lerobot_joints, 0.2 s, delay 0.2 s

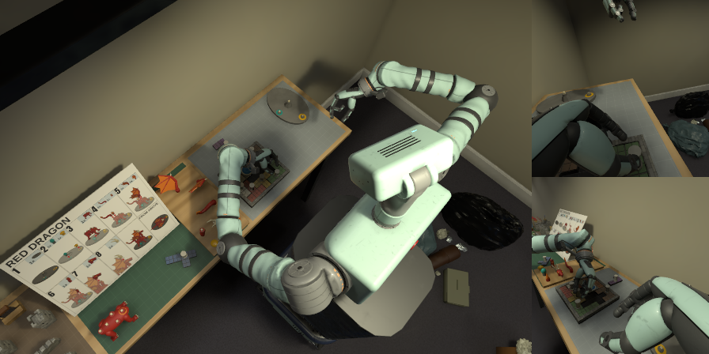R joints -17 89 19 124 140 -56 17, 342 -282 221, -26 56 -79, 91 42 0, 13, tips 13 21 105, 13 58 106, 5 37 62. L joints 49 16 -38 78 115 -96 11, 404 -53 73, -57 -16 -81, -22 97 -3, 12, tips 13 -22 104, 13 -57 105, 6 -36 59. Torso joints 256. Base. Camera 88 426 1265, 24 -33 -91, -72 -69 6
{"right_j1.pos": -16.9, "right_j2.pos": 88.8, "right_j3.pos": 18.6, "right_j4.pos": 124.4, "right_j5.pos": 139.7, "right_j6.pos": -55.8, "right_j7.pos": 16.7, "right_grip.pos": 17, "right_thumb_x.pos": 12.9, "right_thumb_y.pos": 21.3, "right_thumb_z.pos": 104.8, "right_index_x.pos": 13.3, "right_index_y.pos": 57.7, "right_index_z.pos": 105.9, "right_middle_x.pos": 5.2, "right_middle_y.pos": 36.7, "right_middle_z.pos": 62.1, "left_j1.pos": 49.4, "left_j2.pos": 15.8, "left_j3.pos": -37.6, "left_j4.pos": 78.4, "left_j5.pos": 114.8, "left_j6.pos": -96.0, "left_j7.pos": 11.0, "left_grip.pos": 15, "left_thumb_x.pos": 12.6, "left_thumb_y.pos": -22.0, "left_thumb_z.pos": 104.3, "left_index_x.pos": 12.8, "left_index_y.pos": -57.0, "left_index_z.pos": 105.5, "left_middle_x.pos": 5.5, "left_middle_y.pos": -36.3, "left_middle_z.pos": 59.4, "t1.pos": 255.8, "forward.pos": 0.0, "left.pos": 0.0, "turn_left.pos": 0.0}

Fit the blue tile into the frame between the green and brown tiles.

{"right_j1.pos": -17.0, "right_j2.pos": 88.8, "right_j3.pos": 18.7, "right_j4.pos": 124.5, "right_j5.pos": 139.7, "right_j6.pos": -55.8, "right_j7.pos": 16.8, "right_grip.pos": 17, "right_thumb_x.pos": 13.0, "right_thumb_y.pos": 21.1, "right_thumb_z.pos": 104.8, "right_index_x.pos": 13.2, "right_index_y.pos": 57.6, "right_index_z.pos": 105.9, "right_middle_x.pos": 5.6, "right_middle_y.pos": 36.2, "right_middle_z.pos": 61.7, "left_j1.pos": 49.4, "left_j2.pos": 29.7, "left_j3.pos": -34.7, "left_j4.pos": 90.9, "left_j5.pos": 125.0, "left_j6.pos": -102.3, "left_j7.pos": 13.7, "left_grip.pos": 16, "left_thumb_x.pos": 12.6, "left_thumb_y.pos": -21.0, "left_thumb_z.pos": 104.2, "left_index_x.pos": 12.2, "left_index_y.pos": -56.6, "left_index_z.pos": 105.5, "left_middle_x.pos": 5.5, "left_middle_y.pos": -36.3, "left_middle_z.pos": 61.4, "t1.pos": 255.8, "forward.pos": 0.0, "left.pos": 0.0, "turn_left.pos": 0.0}
